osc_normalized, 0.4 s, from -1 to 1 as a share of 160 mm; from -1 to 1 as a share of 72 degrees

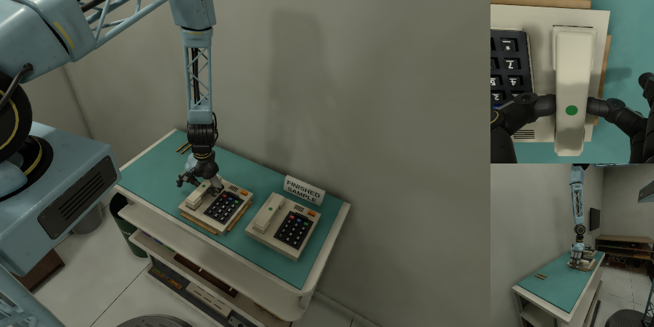R 559 -50 62, 1 4 -100, 19 98 4, 29, tips 0 -29 157, 30 95 176, 0 24 159, -30 95 177. Base. Camera -98 -452 896, 69 25 -68, 37 -93 3

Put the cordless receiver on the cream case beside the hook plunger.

[0.004, 0.006, -0.009, 0.006, -0.003, 0.000, 0.81, 0.000, 0.000, 0.000, 0.000, 0.000, 0.000, 0.000, 0.000, 0.000, 0.000, 0.000, 0.000, 0.000, 0.000, 0.000]
